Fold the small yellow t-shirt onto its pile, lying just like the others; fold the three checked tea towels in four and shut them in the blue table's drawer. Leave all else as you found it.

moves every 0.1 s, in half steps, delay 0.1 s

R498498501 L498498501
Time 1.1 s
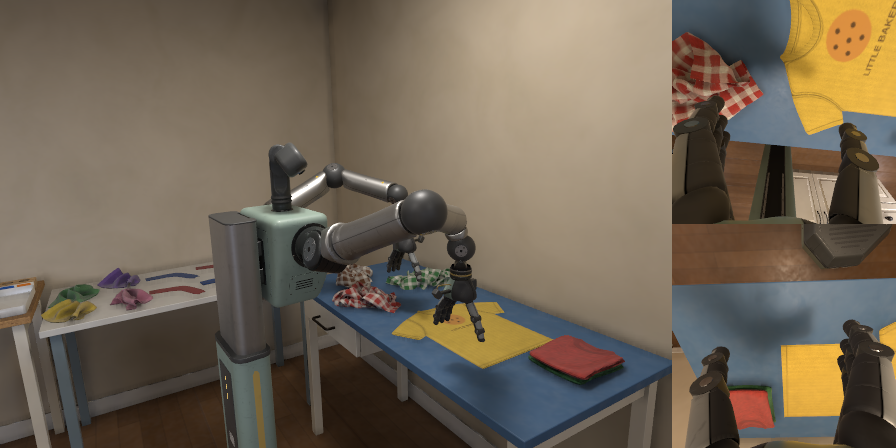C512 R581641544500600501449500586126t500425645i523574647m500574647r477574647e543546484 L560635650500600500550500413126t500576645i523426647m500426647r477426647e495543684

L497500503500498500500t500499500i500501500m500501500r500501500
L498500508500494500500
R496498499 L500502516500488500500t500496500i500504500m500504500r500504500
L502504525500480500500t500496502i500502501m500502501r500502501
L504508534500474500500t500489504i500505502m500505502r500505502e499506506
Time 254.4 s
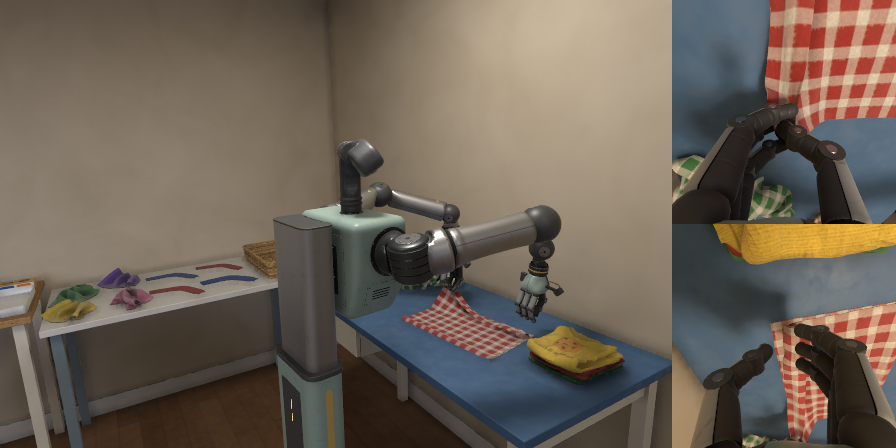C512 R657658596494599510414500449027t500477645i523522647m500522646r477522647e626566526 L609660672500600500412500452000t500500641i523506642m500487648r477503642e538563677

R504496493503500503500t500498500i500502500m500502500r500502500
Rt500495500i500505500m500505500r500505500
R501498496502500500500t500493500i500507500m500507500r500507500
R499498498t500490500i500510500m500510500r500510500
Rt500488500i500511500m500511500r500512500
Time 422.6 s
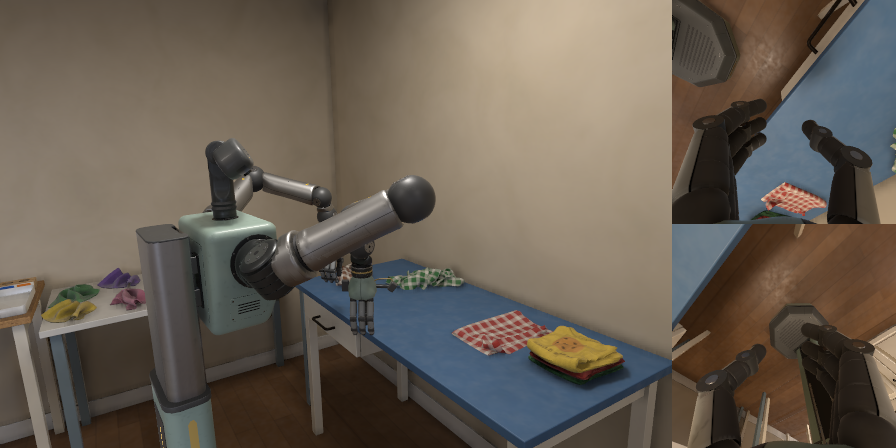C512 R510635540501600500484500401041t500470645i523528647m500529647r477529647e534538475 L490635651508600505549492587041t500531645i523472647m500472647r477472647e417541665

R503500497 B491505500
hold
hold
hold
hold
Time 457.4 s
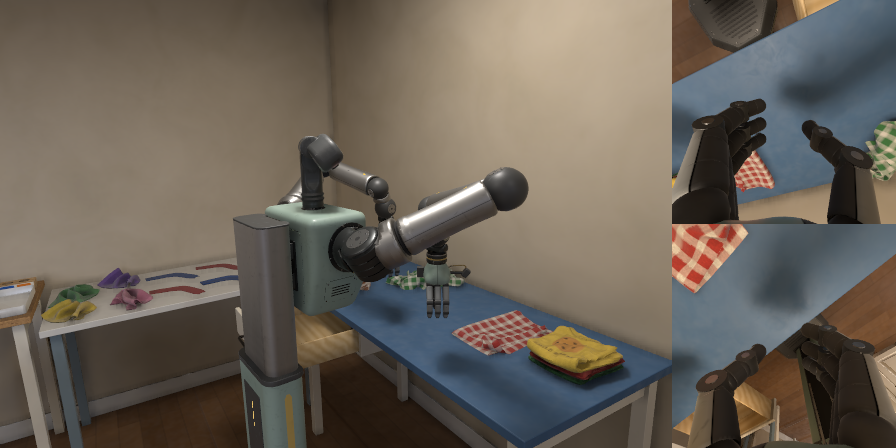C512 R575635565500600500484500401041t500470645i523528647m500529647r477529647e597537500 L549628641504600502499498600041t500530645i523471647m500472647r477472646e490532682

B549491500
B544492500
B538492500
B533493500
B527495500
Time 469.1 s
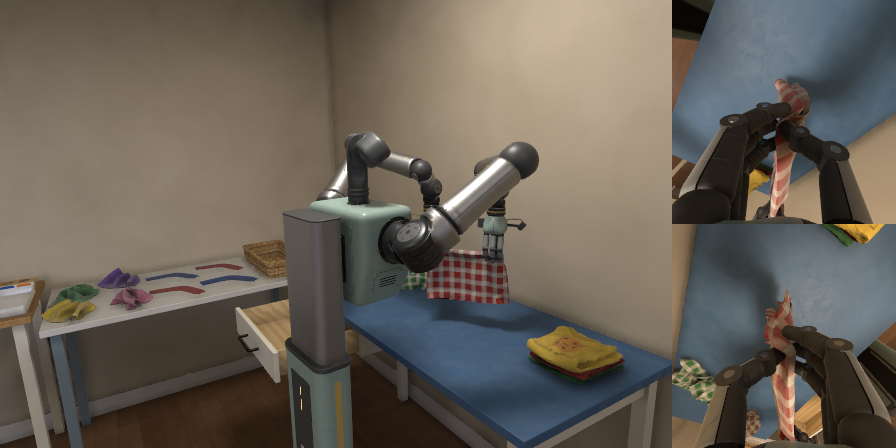C512 R628613614498600502449500414003t500494641i523507645m500515647r477509645e617525539 L583612641503600498552500585000t500502640i523498643m500486647r477494645e519521683

R456500486500536500500e498496489 L487500540500534500500
R452498493500536500500 L490500543500534500500
R451498499500534502500 L492500543502532500500
R452500501500534502500 L494498542502532500500
R454500502500530500500 L495498538500528498500
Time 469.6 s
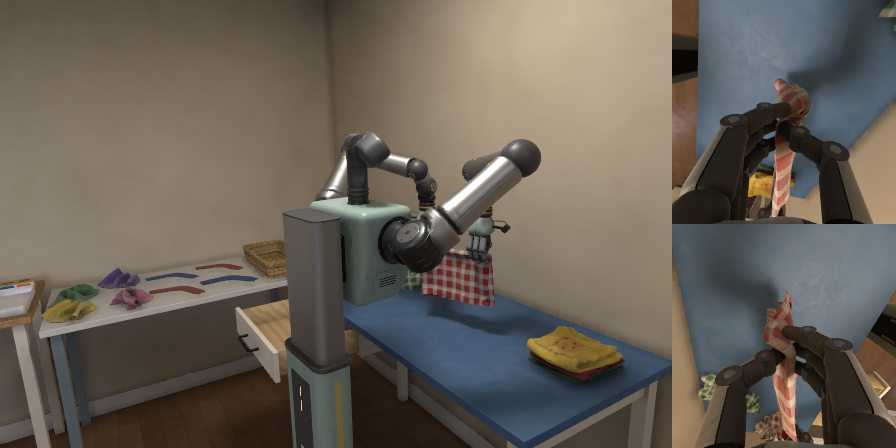C512 R616612612498600502425500434003t500494641i523507644m500515647r477509645e617524537 L581613652501600498576500565000t500502640i523499643m500486647r477494645e514521686

R461500499500524500500 L497498530500522498500
R473500500500516500500 L497498520500514500500
R484500498500510500500 L497498512502508500500
hold
R499500496500502502500
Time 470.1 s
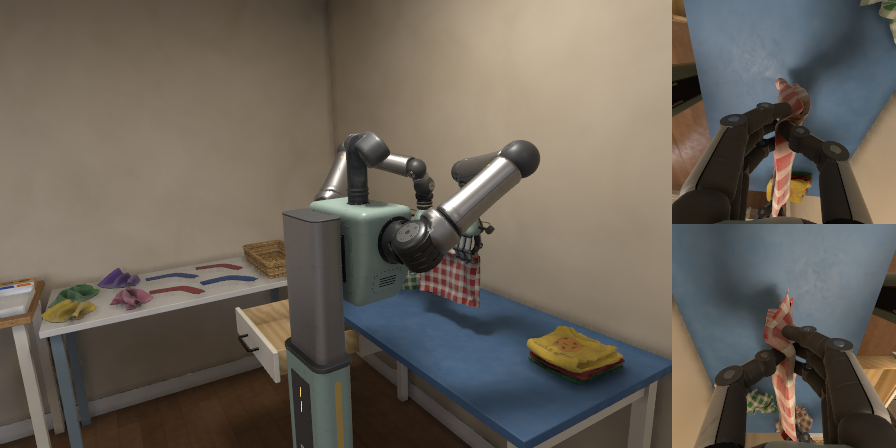C512 R608612613499600503415501447003t500494641i523507644m500515647r477509645e617525538 L581613658501600498585500552000t500502640i523499643m500486647r477494645e512522687

hold
hold
Rt500514493
hold
hold
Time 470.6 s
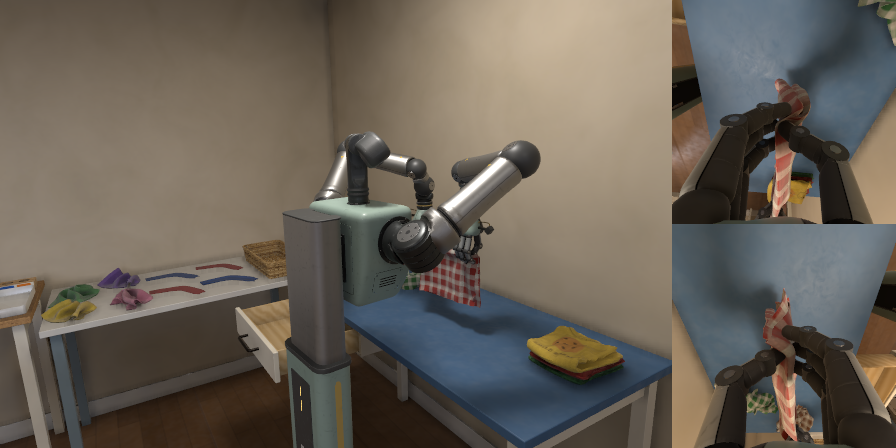C512 R608612613499600502415500448003t500494641i523507644m500515647r477509645e617525538 L581613658501600498586500552000t500502640i523499643m500486647r477494645e512522687

Ri500493497
hold
B498501500
B492502500
L498498500 B482505500
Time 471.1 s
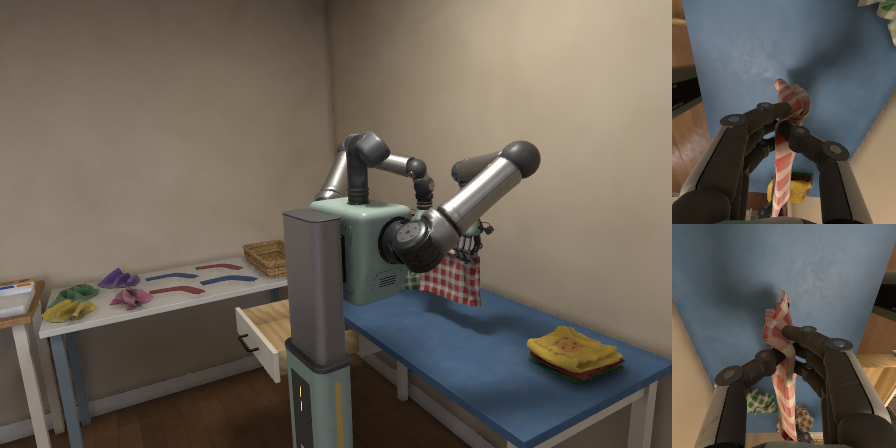C512 R608613613498600502415500448003t500494641i523507644m500515647r477509645e616525538 L581613658501600498586500552000t500502640i523499643m500486647r477494645e510522687

B472508500
B462511500
B454513500
B447514501
B442516501
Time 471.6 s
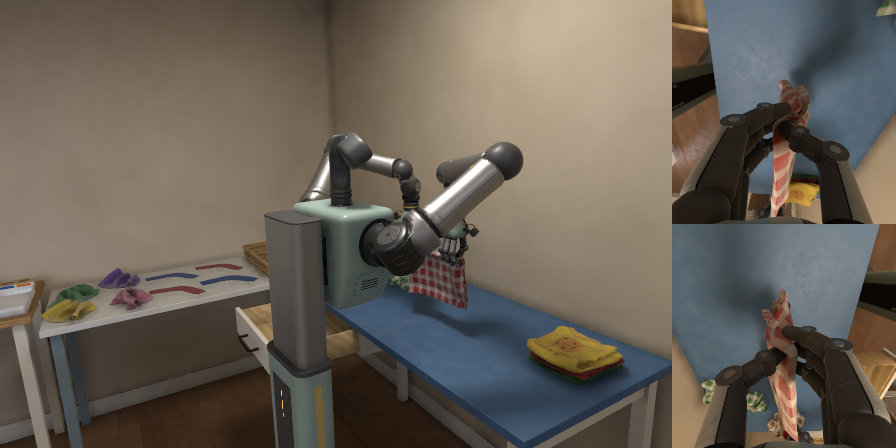C512 R589612608499600502415500448003t500494641i523507644m500515647r477509645e594525532 L561612652501600498585500552000t500502640i523499643m500486647r477494645e489522681

B439517500
B436518500
B434518500
B434518500
B437518500
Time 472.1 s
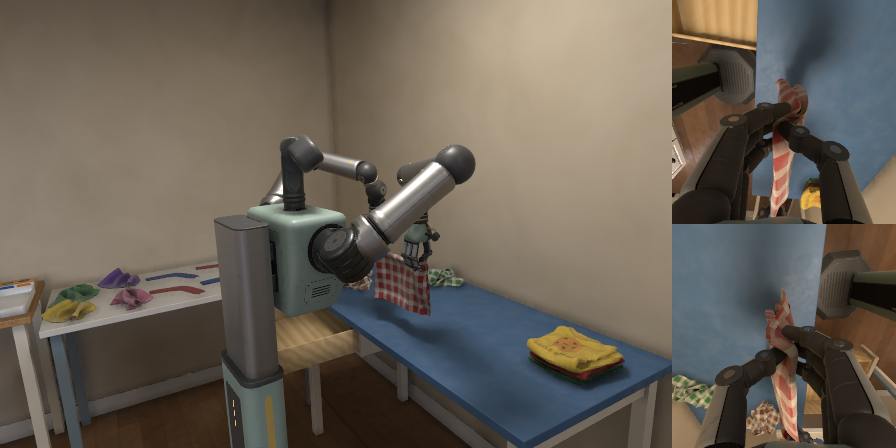C512 R555613598498600502415500447003t500494641i523507644m500515647r477509645e560525522 L527613643501600498585500552000t500502640i523499643m500486647r477494645e454522671

B441516501
B446515501
B453513500
B461511500
B468509500
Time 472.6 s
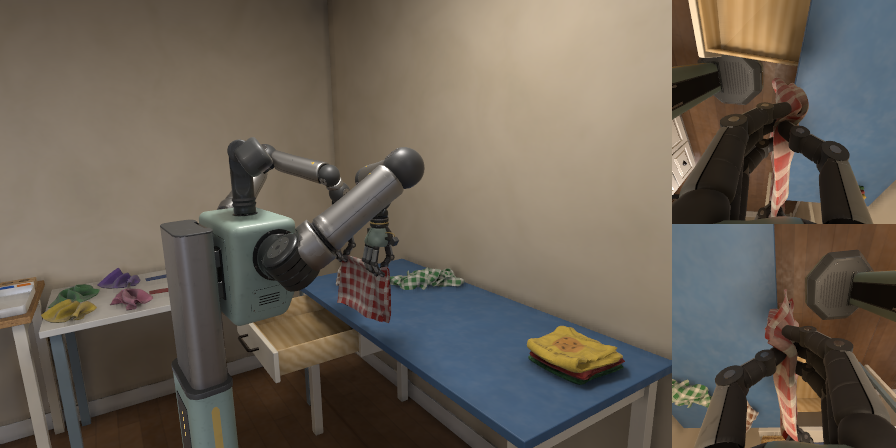C512 R525612590499600502415500447003t500494641i523507644m500515647r477509645e532525514 L498612634502600498585500552000t500502640i523499643m500486647r477494645e427522663

B478506500
B489503500
B497503500
B499509499
B496519498
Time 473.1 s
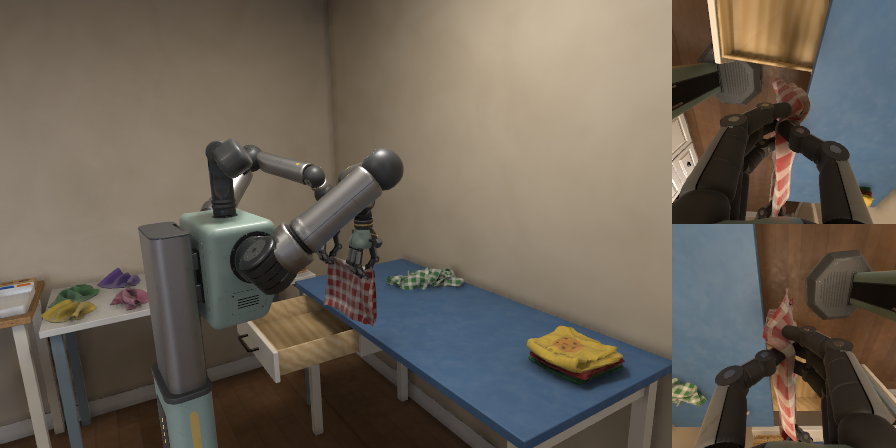C512 R517612588498600503415500447003t500494641i523507644m500515647r477509645e525525514 L490613632501600498585500552000t500502640i523499643m500486647r477494645e420522662

B493529497
B491538496
B489546495
B487553494
B486558493
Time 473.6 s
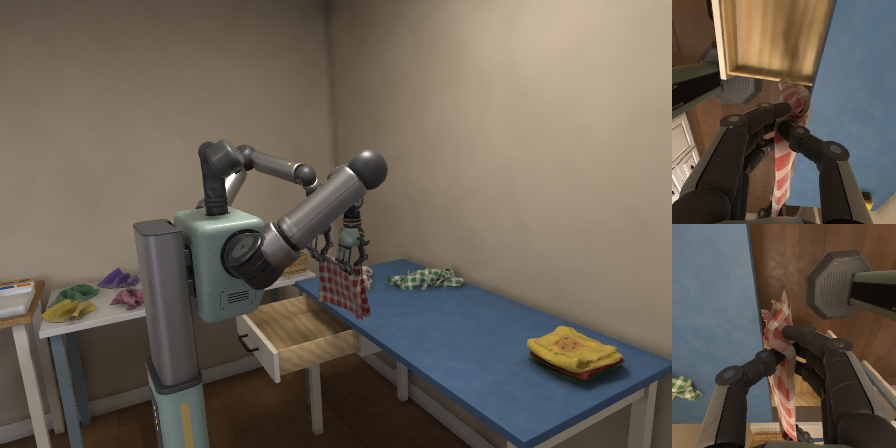C512 R504612600499600503414500449003t500494641i523507644m500515647r477509645e509525527 L477612645502600498586500551000t500502640i523499643m500486647r477494645e406522678

B486563493
B486565493
B485566492
B485567492
B485565493
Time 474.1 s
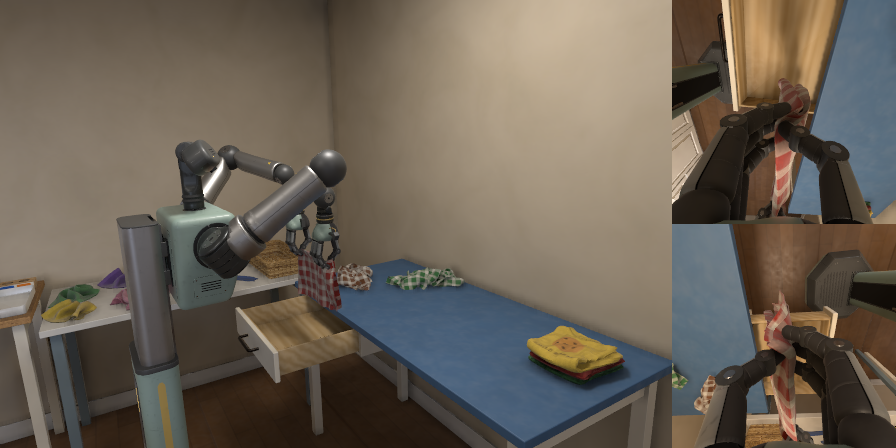C512 R481613623499600502413500451003t500494641i523507644m500515647r477509645e484525550 L455613669501600498588500548000t500502640i523499643m500486647r477494645e385522704

B486562493
B487557494
B489551494
B490542495
B492535496
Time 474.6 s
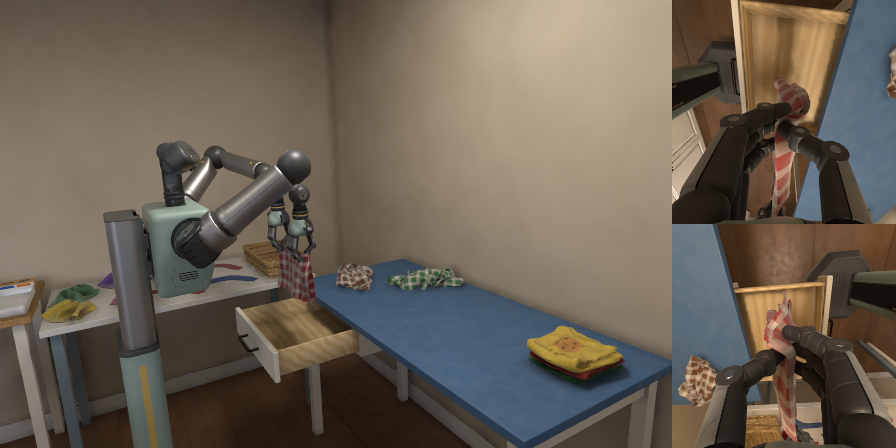C512 R460612645499600502412500453003t500494641i523507644m500515647r477509645e463525570 L436613691501600498589500546000t500502640i523499643m500486647r477494645e368522726

B494526497
B496516498
B498506499
hold
hold
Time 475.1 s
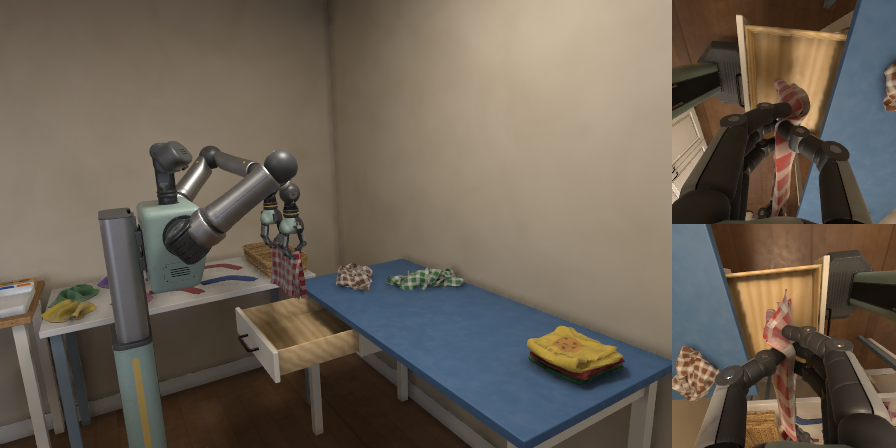C512 R454612651499600502411500454003t500494641i523507644m500515647r477509645e458525575 L430613698501600498589500546000t500502640i523499643m500486647r477494645e364522731

R499498498 L499498498500500500500
hold
hold
hold
R495504495 L495504497
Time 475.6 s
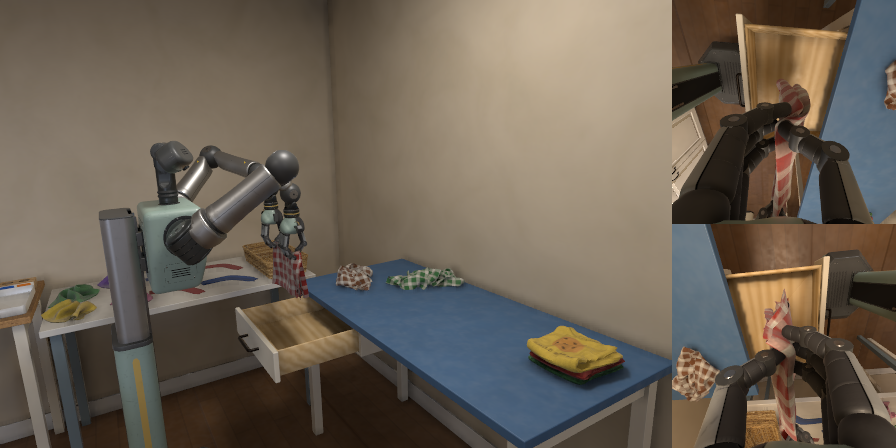C512 R454612651499600502411500454003t500494641i523507644m500515647r477509645e458525576 L430613698501600498589500545000t500502640i523499643m500486647r477494645e363522732

R491512494 L491510496
R483524492 L483520494
R473532492 L475532494
R467542492 L466542494
R465548492 L464548494
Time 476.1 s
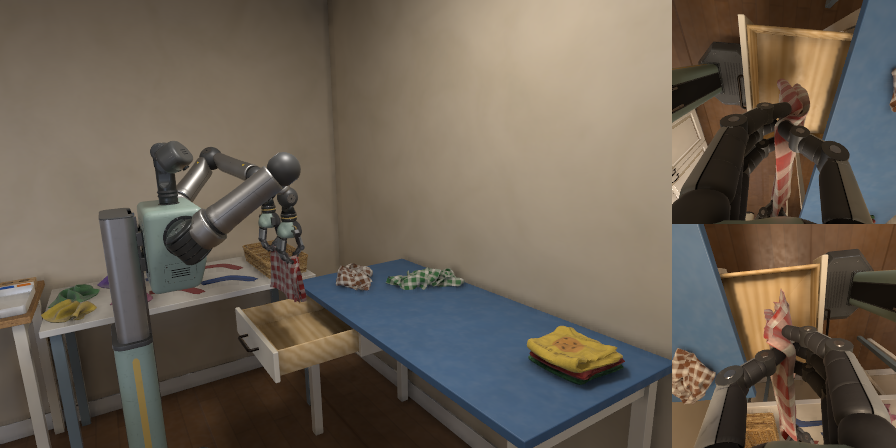C512 R450618650499600502411500454003t500494641i523507644m500515647r477509645e460528576 L426618697501600498589500545000t500502640i523499643m500486647r477494645e362525735

R465552490 L467550492
R470554489 L469552491
R472554489 L471552491e508520510
R474556488 L473554492
R478556489e511526515 L478554491
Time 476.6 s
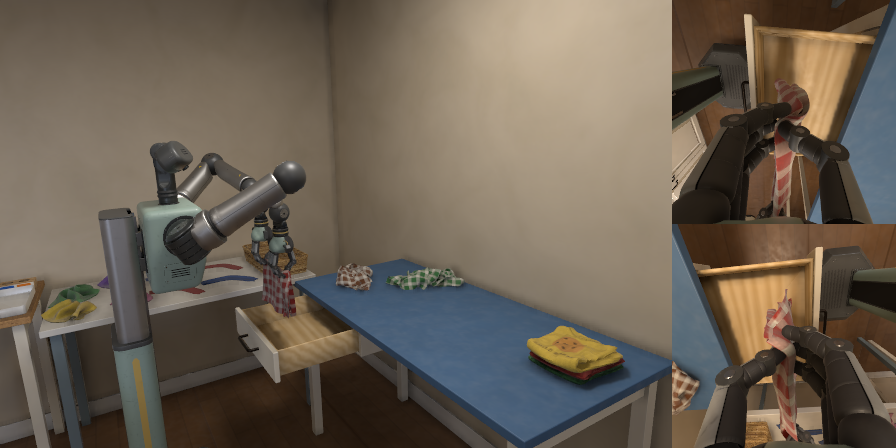C512 R442632649499600502411500454003t500494641i523507644m500515647r477509645e464535580 L418632695501600498589500545000t500502640i523499643m500486647r477494645e363531739

R480556489 L481554492
R484556490 L483554492
R484558488 L483556492
R486560489 L485558492
R488560489 L487558493e523550514
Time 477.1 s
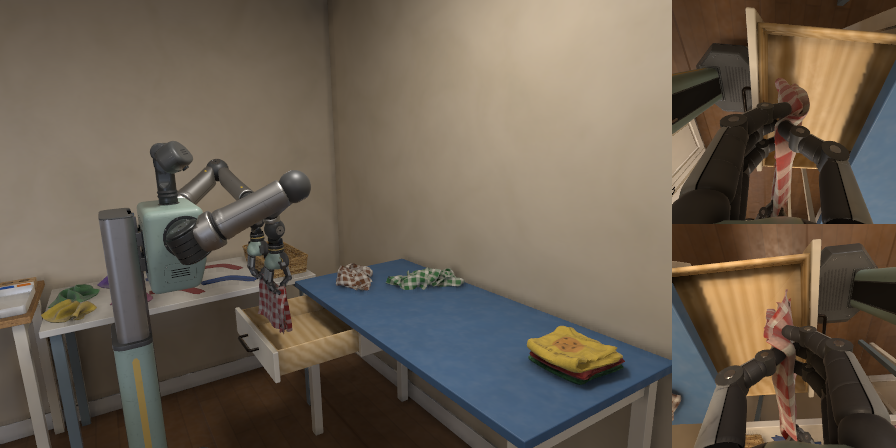C512 R438647647499600503411500454003t500494641i523507644m500515647r477509645e466544585 L414647693501600498589500545000t500502640i523499643m500486647r477494645e368540741

R490554491 L489554493e524554512
R492548492 L491546496
R493534494 L495532497
R496522493 L497520497
hold
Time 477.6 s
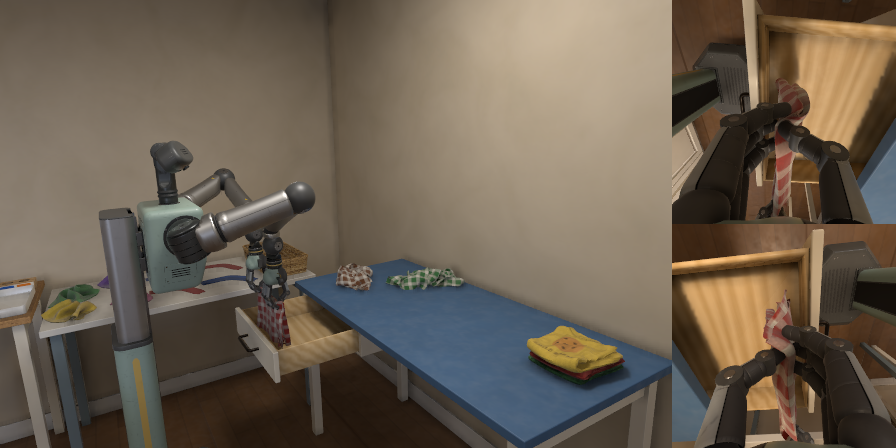C512 R435659646498600502411500454003t500494641i523507644m500515647r477509645e468551588 L412659692501600498589500545000t500502640i523499643m500486647r477494645e372549743

R499502496 L498502500
L498500500
hold
hold
hold
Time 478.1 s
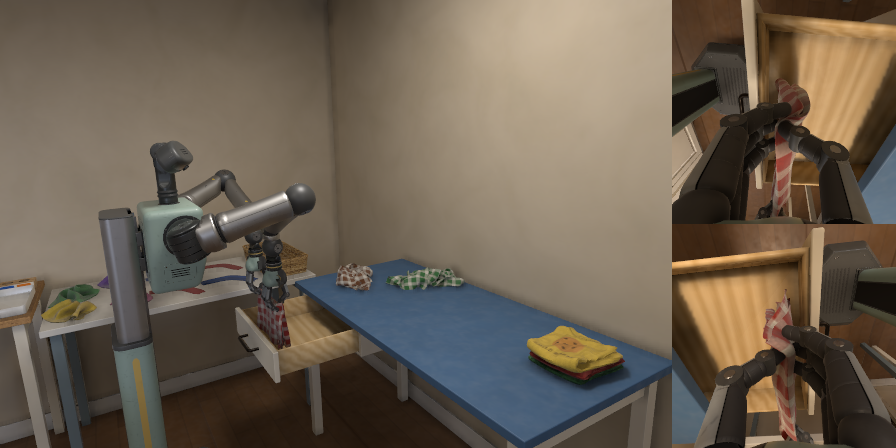C512 R435660646498600503411500454003t500494641i523507644m500515647r477509645e468551588 L412660692501600498589500545000t500502640i523499643m500486647r477494645e372549743

hold
hold
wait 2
R499506496 L498504500
R499514496 L497512497
R497526495 L497524497e509530504
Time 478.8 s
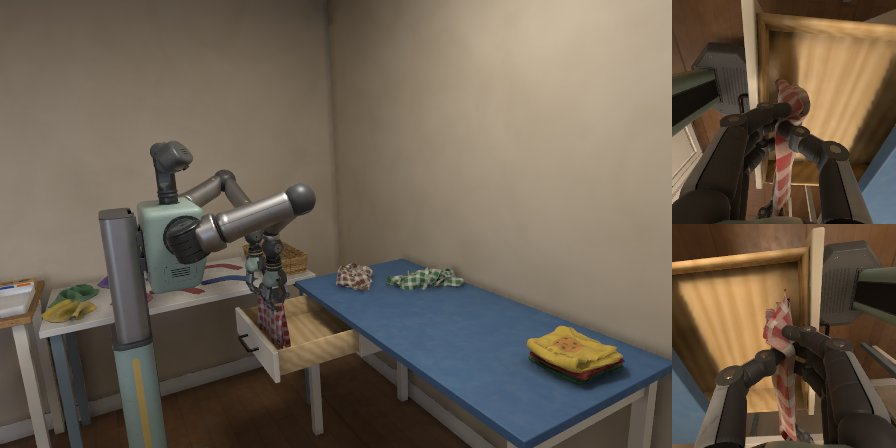C512 R435661645499600503411500454003t500494641i523507644m500515647r477509645e468552588 L411661692501600498589500545000t500502640i523499643m500486647r477494645e373550743

R499534496 L500532500e508546508
R508534500500500498500 L507534506502498499500e508542508
R519530507501500496500 L520530511503498497500
R534528512503500495500e500514508 L533526516503498495500
R545526517503500495500 L542524520503498495500
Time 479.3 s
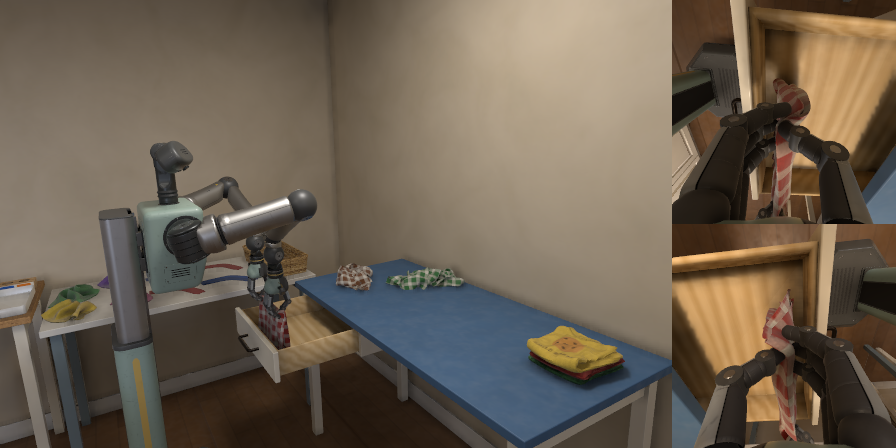C512 R438669647500600503411502454003t500494641i523507644m500515647r477509645e469557591 L414669694502600499589498545000t500502640i523499643m500486647r477494645e376558744

R545526519503500495500 L546524523503498495500
R543530516501500494500 L542528522503500495500
R540532515501500494500 L538530521503500495500e510532500
R536534515 L535534518501498494500e508542502
R532536512503502497500 L533534518501498494500e508538500
